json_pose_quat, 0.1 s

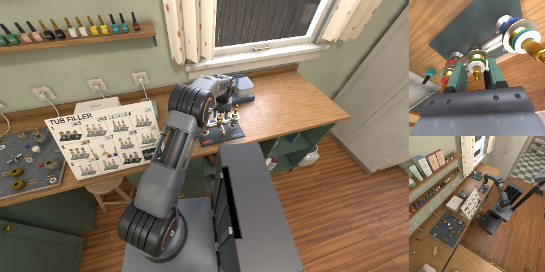R -203 -515 133, 0 0 -100, -98 21 0, 44. Base. Head -95 52. Camera -67 91 739, -5 -61 -79, -100 9 0
{"arm": {"position": [-0.203, -0.515, 0.133], "rotation": [0.003, -0.630, 0.777, 0.000], "gripper": 0.044}, "base": [0.000, 0.000, 0.000], "head": [-1.657, 0.906]}

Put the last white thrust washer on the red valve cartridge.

{"arm": {"position": [-0.203, -0.515, 0.141]}, "head": [-1.654, 0.907]}
